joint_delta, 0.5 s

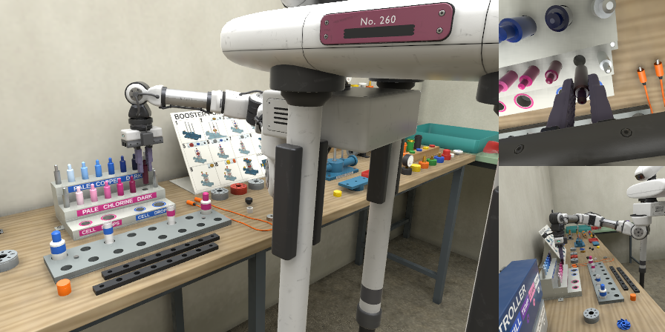R joints 43 103 -83 91 -76 97 -124, 774 35 979, -1 0 -100, -12 -99 0, 17. Torso joints 588. Base. Camera -190 576 1292, 67 -69 -28, -72 -69 0

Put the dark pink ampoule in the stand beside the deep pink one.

R494492490494487490497496 B500500500
